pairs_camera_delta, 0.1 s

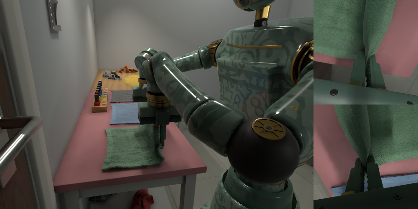R -32 52 718, -1 95 31, -98 5 -19, 7. L 6 111 546, -1 95 32, 98 -6 20, 5. Base. Camera 1132, 2 -95 -32

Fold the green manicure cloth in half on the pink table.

R: position x=+15 y=+15 z=+8 rotation rx=+0.5 ry=+0.1 rz=-0.2 grip=-2 | L: position x=+15 y=+16 z=+9 rotation rx=+0.0 ry=+0.1 rz=-0.2 grip=-5 | base forward=+0 left=+0 turn_left=+0.0
